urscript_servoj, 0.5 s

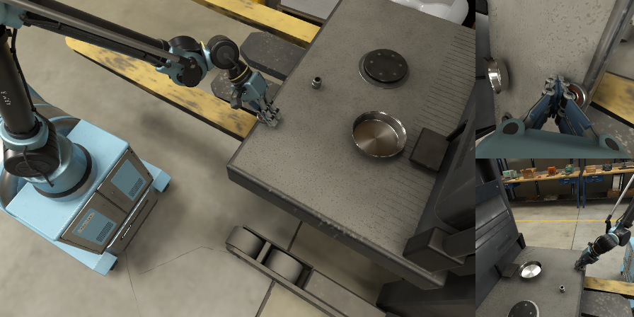R joints -48 20 135 -34 65 -32, 816 429 24, 64 -3 -76, -76 4 -64, 0. Camera 1011 -63 860, -24 35 -90, 87 48 -5
servoj([-0.8332, 0.3574, 2.3514, -0.5847, 1.1361, -0.5565])
rq_move(255)

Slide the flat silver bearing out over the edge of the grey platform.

servoj([-0.8767, 0.3226, 2.3634, -0.7299, 1.0962, -0.4616])
rq_move(223)
